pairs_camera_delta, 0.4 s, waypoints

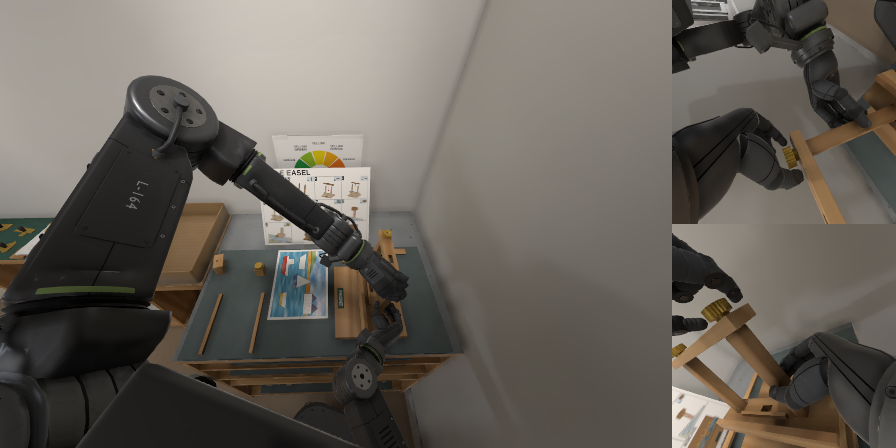R 123 211 585, -5 -53 84, 98 14 15, 15, tips 12 25 104, 17 52 106, 4 53 105, -10 53 102, -23 48 92. L 139 136 510, 70 23 68, -34 -72 60, 23, tips 13 -15 105, 12 -64 105, 5 -36 62, -9 -34 55, -18 -33 49. Base. Head 17 46. Camera 722, 0 -69 -72

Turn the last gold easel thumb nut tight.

R: position x=+0 y=+0 z=+0 grip=-15 thumb thumb_x=+1 thumb_y=+20 thumb_z=-7 index index_x=+0 index_y=-15 index_z=-6 middle middle_x=+0 middle_y=-7 middle_z=-3 ring ring_x=+0 ring_y=-3 ring_z=-1 little little_x=+0 little_y=+0 little_z=+0 | L: position x=+0 y=+0 z=+0 rotation rx=-0.3 ry=+0.2 rz=+0.2 grip=-8 thumb thumb_x=+0 thumb_y=-6 thumb_z=+0 index index_x=+0 index_y=+5 index_z=+0 middle middle_x=+0 middle_y=+0 middle_z=-1 ring ring_x=+0 ring_y=+0 ring_z=+1 little little_x=+1 little_y=+0 little_z=+0 | base forward=+0 left=+0 turn_left=+0.0
